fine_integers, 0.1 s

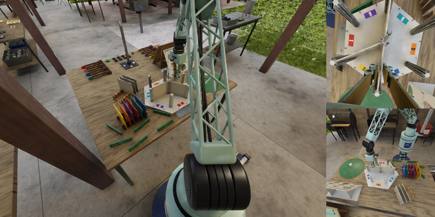R 760 -535 173, 1 -1 -100, 100 0 1, 17. Base. Camera 43 162 848, 53 -40 -74, -61 -80 0
75961,-53485,17350,22190,22120,-4,1726,0,0,0

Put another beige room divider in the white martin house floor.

75958,-53468,17367,22186,22116,12,1800,0,2,1
